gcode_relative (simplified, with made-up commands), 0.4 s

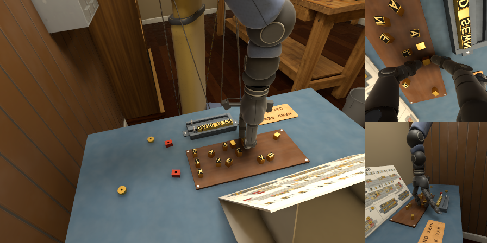R 337 -719 36, 0 0 -100, -21 98 0, 73, tips 0 -22 177, 15 21 178, -15 125 156. Base. Camera 353 -1179 528, -34 65 -68, 92 38 -10

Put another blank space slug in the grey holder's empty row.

G91 G1 X-0.1 Y0.4 Z-0.3 A0.0 B0.0 C0.0 S62.1
M100 (thumb) 0.0 4.5 -0.3
M100 (index) 0.0 -5.5 -1.2
